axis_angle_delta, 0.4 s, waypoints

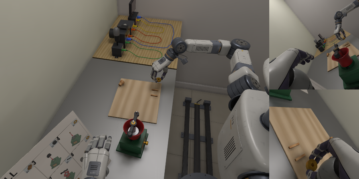R 433 -418 76, 0 -1 -100, 83 55 0, 21, tips 15 29 124, 23 65 125, 5 64 125, -10 41 58, -21 40 52. L 538 150 203, 10 -57 -82, -15 81 -57, 96, tips 15 12 123, 21 -106 124, 4 -106 125, -13 -107 122, -28 -104 102. Base. Camera 375 408 835, 17 -67 -72, -97 -24 0

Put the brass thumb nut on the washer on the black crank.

right position: 1.1 9.2 4.9; rotation: 0.06 -0.05 1.00 4.5; gripper: 0.6; thumb: 0.1 2.0 -0.6; index: -0.1 -1.1 -0.4; middle: 0.0 -1.0 -0.4; ring: -0.1 0.1 -0.1; little: 0.0 0.1 -0.1
left position: 0.0 0.0 0.0
